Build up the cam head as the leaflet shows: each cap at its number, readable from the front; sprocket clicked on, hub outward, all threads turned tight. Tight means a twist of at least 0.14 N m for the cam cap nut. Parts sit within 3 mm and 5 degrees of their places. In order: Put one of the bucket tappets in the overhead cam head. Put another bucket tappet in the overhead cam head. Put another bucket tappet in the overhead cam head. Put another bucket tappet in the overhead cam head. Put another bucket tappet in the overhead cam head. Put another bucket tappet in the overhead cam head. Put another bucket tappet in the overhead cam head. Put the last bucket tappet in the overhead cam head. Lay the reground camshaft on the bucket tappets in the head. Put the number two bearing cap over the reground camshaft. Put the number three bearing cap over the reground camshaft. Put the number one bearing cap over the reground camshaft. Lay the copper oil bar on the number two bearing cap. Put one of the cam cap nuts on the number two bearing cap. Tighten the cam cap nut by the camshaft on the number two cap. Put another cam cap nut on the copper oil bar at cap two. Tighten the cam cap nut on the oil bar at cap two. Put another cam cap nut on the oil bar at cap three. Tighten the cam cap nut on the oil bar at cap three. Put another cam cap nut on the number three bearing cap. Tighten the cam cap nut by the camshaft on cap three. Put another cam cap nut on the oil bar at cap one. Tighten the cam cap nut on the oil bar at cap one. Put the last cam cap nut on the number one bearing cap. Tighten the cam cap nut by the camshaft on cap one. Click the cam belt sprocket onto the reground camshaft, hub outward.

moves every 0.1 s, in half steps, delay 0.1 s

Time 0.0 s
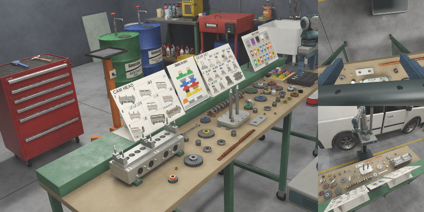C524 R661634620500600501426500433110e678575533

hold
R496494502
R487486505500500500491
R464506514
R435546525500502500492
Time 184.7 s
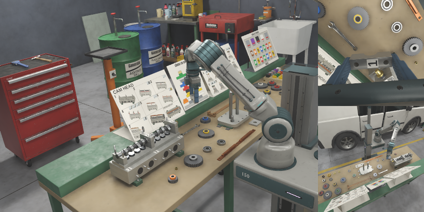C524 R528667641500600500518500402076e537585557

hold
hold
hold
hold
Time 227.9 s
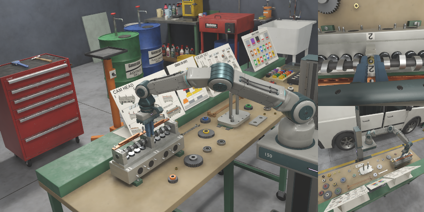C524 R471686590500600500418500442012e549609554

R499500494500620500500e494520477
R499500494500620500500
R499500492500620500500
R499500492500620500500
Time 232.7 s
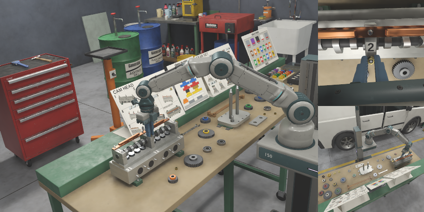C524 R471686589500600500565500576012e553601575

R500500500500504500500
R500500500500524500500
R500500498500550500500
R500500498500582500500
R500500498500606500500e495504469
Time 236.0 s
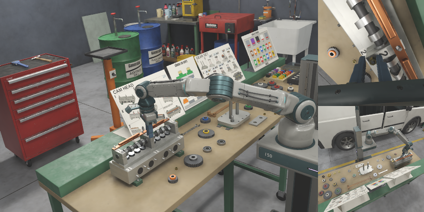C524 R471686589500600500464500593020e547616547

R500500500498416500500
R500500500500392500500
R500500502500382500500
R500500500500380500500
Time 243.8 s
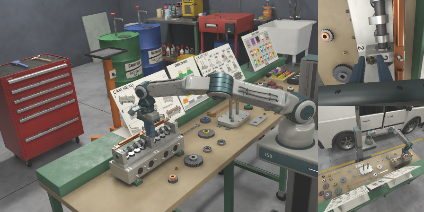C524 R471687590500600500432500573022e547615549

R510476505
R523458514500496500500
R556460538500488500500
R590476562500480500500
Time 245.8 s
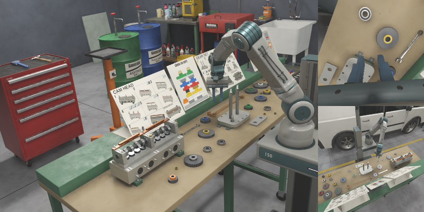C524 R568676656500600500401500511025e583574583

R614498577500476500500
R612504576500476500500
R612516576500476500500
R609526574502478498500
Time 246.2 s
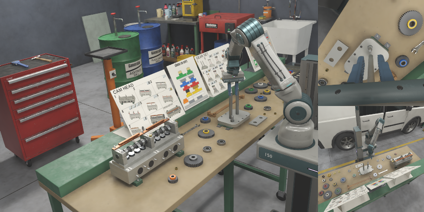C524 R591677673500600500400500494025e589575598

R607542572502478498500
R603552569500478500500
R603560567500478500500
R599566567502480500500
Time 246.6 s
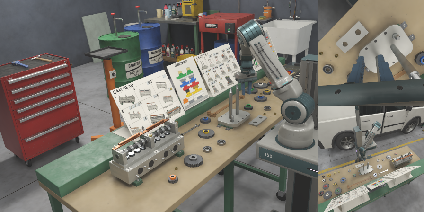C524 R613686688500600499402500478025e595583618

R592576562502480500500
R586586558502482500500e539566591
R583596555502482500500
R573598550502484500500
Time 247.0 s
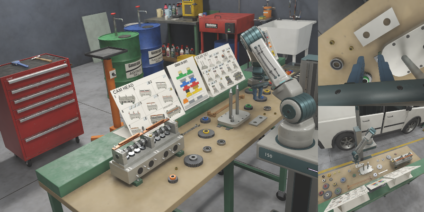C524 R632702700500600500406500465025e604596637

R550580536500490500500
R526556519
R505526507502498498500
hold
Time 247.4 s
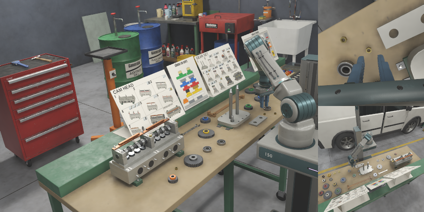C524 R642717707500600499409499459025e609605646

R498500500
hold
hold
hold
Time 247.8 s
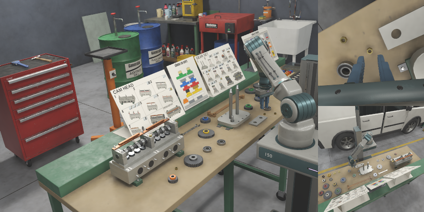C524 R642718707500600500409500458025e609605645

R500498500
R500498502
hold
hold
R500504498
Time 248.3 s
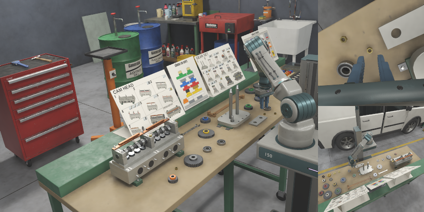C524 R642717707500600500409500458025e609605645

R502524496500498502500
R507544495500496502500
R506552497
R504544498
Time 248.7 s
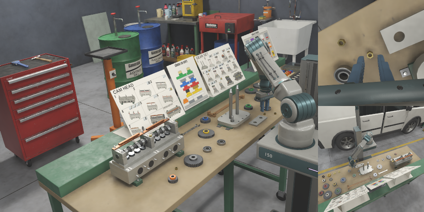C524 R643725706500600500410500457025e611609648

R500526500
hold
hold
R500498500500500500475
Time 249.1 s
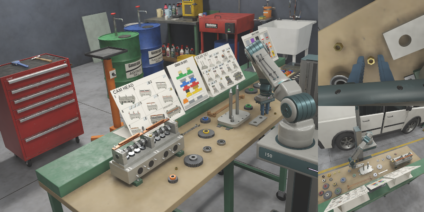C524 R643728706500600500410500457025e611611649

hold
hold
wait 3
R500468498
R497436494500498500500
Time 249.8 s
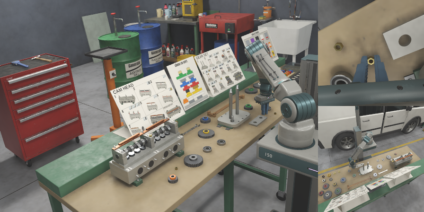C524 R643728706500600500410500457012e611610648

R484416476500488500500
R469418452500474500500
R449424430500460500500
R433434412500450500500
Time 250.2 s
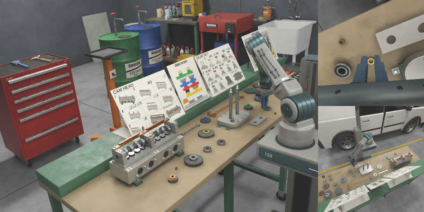C524 R638711700500600501416500446012e608594637

R419442411498444498500
R410444416498442498500e474432409
R403444425498442500500e478440409
R397446431498444500500
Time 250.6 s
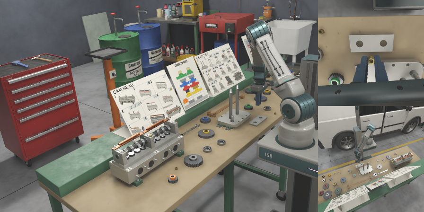C524 R621699682500600500444501417012e604578618

R388462440498442500500
R379482449500442500500
R378496459500446500500
R379500465500448500500
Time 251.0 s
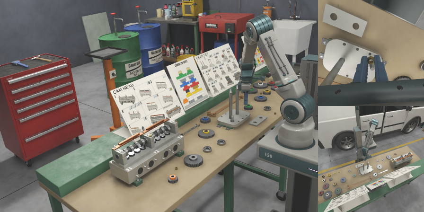C524 R598692670500600500482501402012e600573605

R380508473498452502500
R382516479498454502500
R399524487500462500500
R424524492502472500500
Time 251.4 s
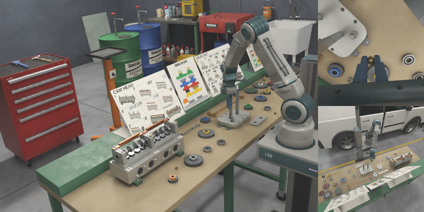C524 R573694664500600499516499401012e592576604

R460516496500486502500
hold
R500500500
hold
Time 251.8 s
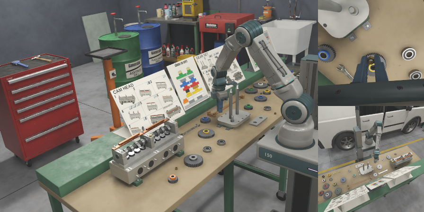C524 R566697664500600499525499403012e589578605

B501500500
B510500500
B525500499
B538500499
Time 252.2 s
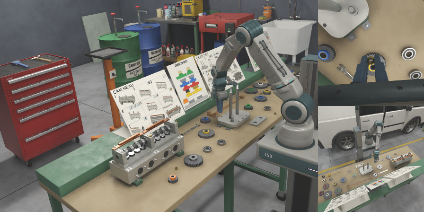C524 R565697662500600499525499403012e587577602

R496500496502500498500 B542500499
B534500500
B517500500
hold
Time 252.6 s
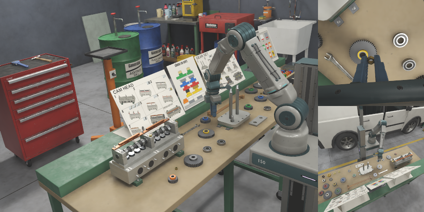C524 R554697650500600500525500403012e577577591

R504500504
hold
hold
hold
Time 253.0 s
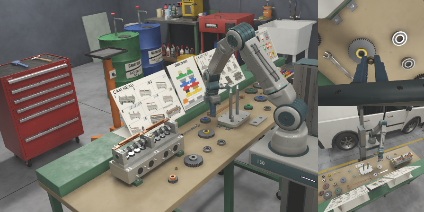C524 R554697651500600500525500403012e577577592

hold
R475490485500488500500
R447480470500474500500
R416468455500458500500
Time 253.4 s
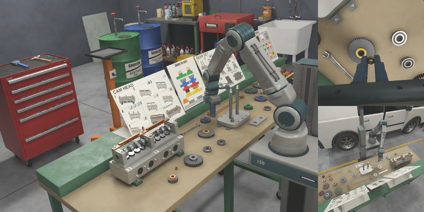C524 R551696649500600500530500405012e577577590

R401460447500448500500
R392456442500444500500
R390456440500444500500
R390458438500444500500
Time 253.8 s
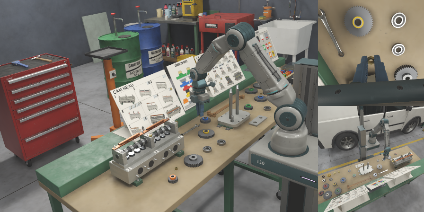C524 R531688638500600500563500422012e574576583

R390460440500444500500
R390466440500442500500
R388472440498442500500
R386480437498442502500
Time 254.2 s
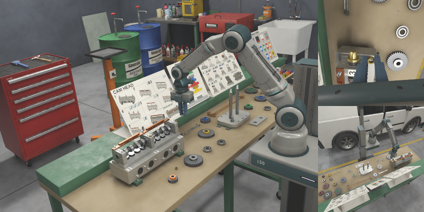C524 R508680625501600501589500454012e567578579

R386484437500442502500
R386486437500440502500
R384488437500440500500
R386488437500442500500
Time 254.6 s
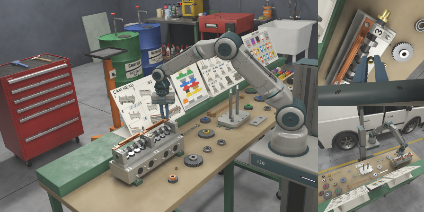C524 R484676612500600500600500496012e556587578

R392490440500444500500
R413490452500454502500
R439494467500468502500
R470496483500484502500
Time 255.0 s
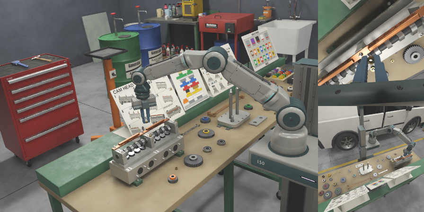C524 R463674600501600500595499532012e546599577

hold
hold
R500500502
R500500502500500500500
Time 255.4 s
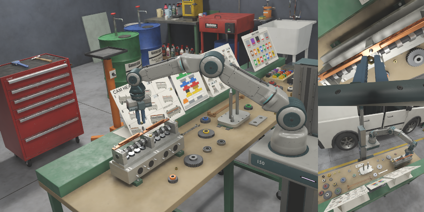C524 R461674599500600500593500536012e545600576

R500504500
R500524498
R498544498
R498546498
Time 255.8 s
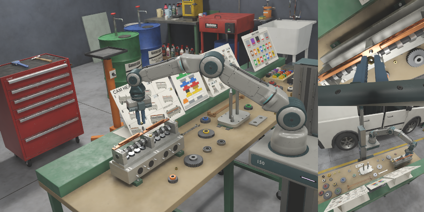C524 R461677599500600500593500536012e544602577

R500536500
R502524500
R500518500
R500510500
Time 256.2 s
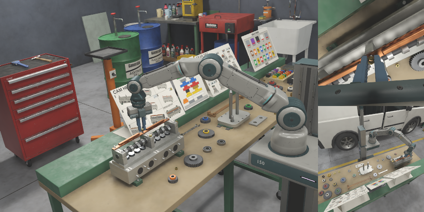C524 R461684599500600500593500536012e543603577

hold
hold
R498502500500524500500
R498502500500552500500
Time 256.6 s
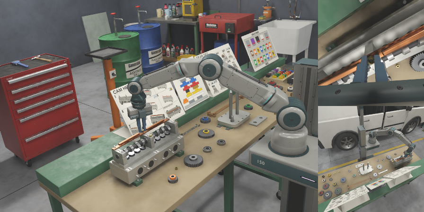C524 R461684599500600500595500530012e543603577

R498500500500584500500
R498500500500608500500
R498500500502620500500
R498500500502620500500
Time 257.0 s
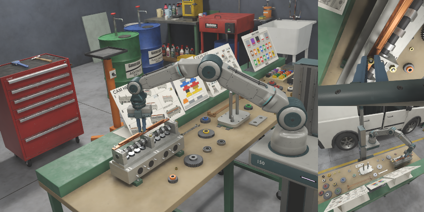C524 R461685599500600500592500462012e542603573

R498500500502620500500e489504469
R498500498500622500500
R498500498502622500500
R498500498502622500500
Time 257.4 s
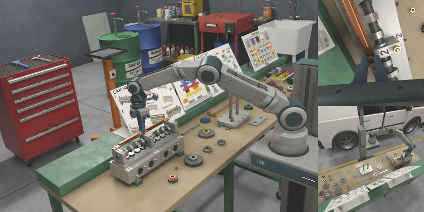C524 R461685599500600500530500405012e540604567

R498500498500622500500
R498500498500622500500
R498500498500620500500
R498500498500620500500
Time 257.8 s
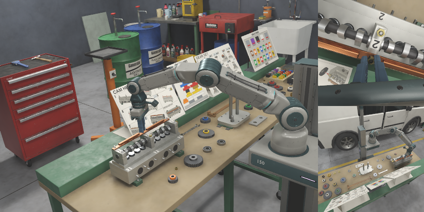C524 R461685599500600500446500416012e539606563

R498500498500620500500
R498500498502620500500
R498500498502620500500
R498500496500620500500e491516475
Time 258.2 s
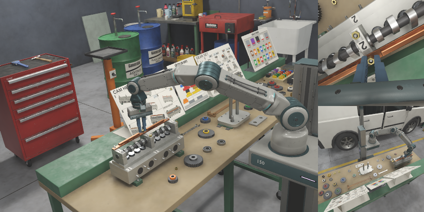C524 R461685599500600500401500486012e537608559

R498500496500620500500
R498500496500620500500
R498500496500620500500
R498500496500616500500
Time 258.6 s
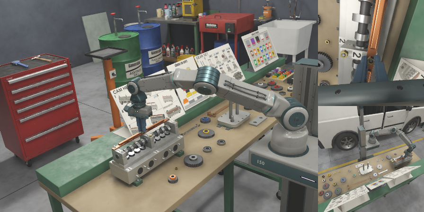C524 R461685599500600500425500567012e535611555

R496500496500596500500
R496500496500572500510
R496500496500540500508
hold
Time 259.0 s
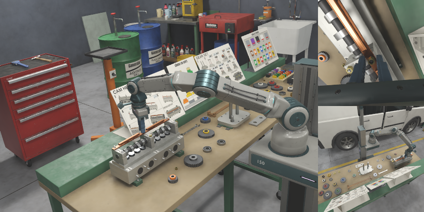C524 R461685599500600500470500595020e534613553

hold
R502500502500494500500
R502500502500476500500
R502500502500450500500
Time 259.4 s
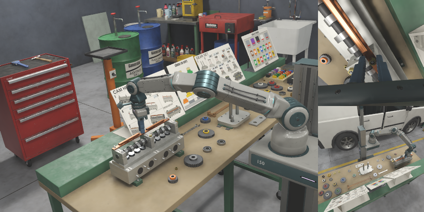C524 R461685599500600500464500593020e535613553

R502500500500418500500
R500500500500394500500e505490509
R500500500500382500500
R500498500500378502500
